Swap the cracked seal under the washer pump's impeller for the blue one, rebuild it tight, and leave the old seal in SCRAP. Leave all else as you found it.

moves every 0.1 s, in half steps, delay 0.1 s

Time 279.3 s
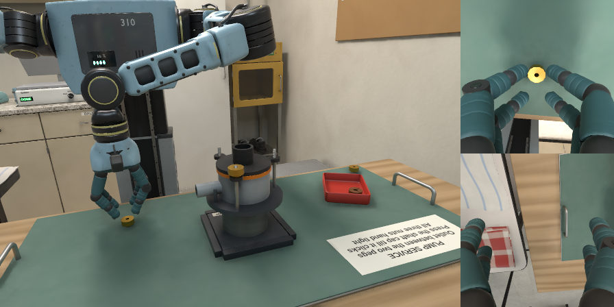C519 R382519359500600500599500517112t519434631i519566631m481566631r481434631e322469406 L444567379500600500408500462020t518518631i519482631m481482631r481518631e508491414

hold
hold
L502498502
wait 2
L502514502
L502526502
L502532502
L503528504
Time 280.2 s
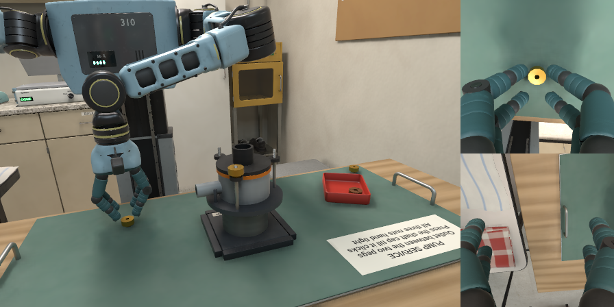C519 R382519359500600500599500517112t519434631i519566631m481566631r481434631e322469406 L444570379500600500408500462020t518518631i519482631m481482631r481518631e508493414

L503520504498500500500
L502516502t500495500i500506500m500505500r500495500
L500510502
L500508502t500495500i500506500m500505500r500495500
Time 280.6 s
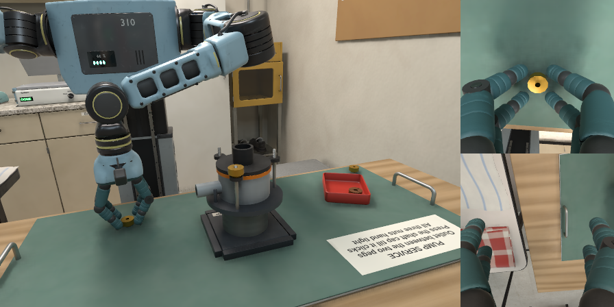C519 R382519359500600500599500517112t519434631i519566631m481566631r481434631e322469406 L444574379500600500408500462015t518515631i519484632m481484631r481516631e508494415

Lt500495500i500506500m500505500r500495500
Lt500495500i500506500m500505500r500495500
Lt500495500i500506500m500505500r500495500
Lt500495500i500506500m500505500r500495500
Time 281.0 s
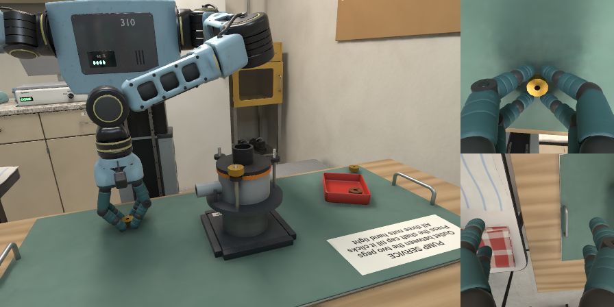C519 R382519359500600500599500517112t519434631i519566631m481566631r481434631e322469406 L444575379500600500408500462002t518509631i519491632m481490631r481510631e508495415

Lt500495500m500505500r500495500
Lt500496499i500506498m500506498r500494498
Lt500492496i500513493m500511494r500488494
Lt500489494i500518491m500516492r500484492
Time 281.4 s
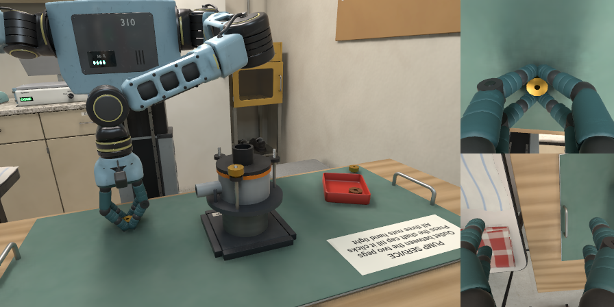C519 R382519359500600500599500517112t519434631i519566631m481566631r481434631e322469406 L444574379500600500408500462000t518506632i519493632m481493631r481507631e508495415

Lt500488494i500519490m500517491r500483491
hold
L502492502
L502478502500498500500
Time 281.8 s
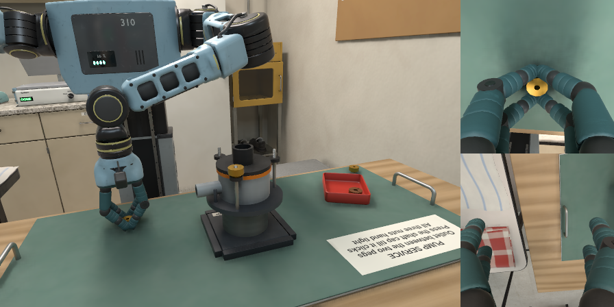C519 R382519359500600500599500517112t519434631i519566631m481566631r481434631e322469406 L444575379500600500408500462000t519505631i519494631m481494631r481505631e508495415

L510460502500484500500e510472500
L525444504500452500500e523468507
L541432504500420500500
L555426506500392500500
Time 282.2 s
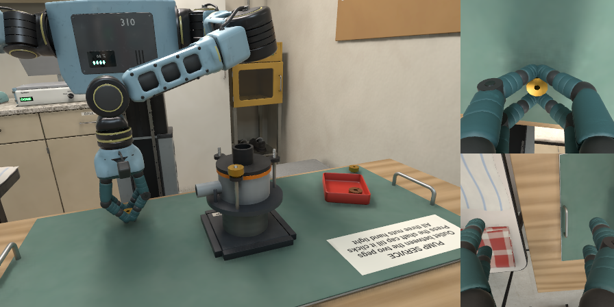C519 R382519359500600500599500517112t519434631i519566631m481566631r481434631e322468406 L446567379500600500415500447000t519505631i519494631m481494631r481505631e512490416

L563424505500378500500
L566424506502370500500
L566424506502368500500
L566422506502368500500e545466534
